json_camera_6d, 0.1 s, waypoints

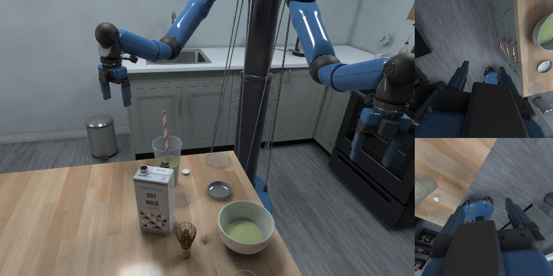R -329 -141 989, -3 86 52, -85 -30 44, 94. L 417 51 696, -8 90 42, -96 -18 20, 67. Camera 643, 3 -86 -51
{"right": {"position": [-0.329, -0.141, 0.989], "rotation": [-0.531, 0.421, -0.735, -0.847, -0.299, 0.440], "gripper": 0.094}, "left": {"position": [0.417, 0.051, 0.696], "rotation": [-0.254, 0.388, -0.886, -0.964, -0.176, 0.200], "gripper": 0.067}}

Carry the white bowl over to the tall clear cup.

{"right": {"position": [-0.329, -0.142, 0.989], "rotation": [-0.531, 0.421, -0.736, -0.847, -0.299, 0.440], "gripper": 0.094}, "left": {"position": [0.368, 0.054, 0.683], "rotation": [-0.164, 0.367, -0.916, -0.982, -0.152, 0.115], "gripper": 0.064}}
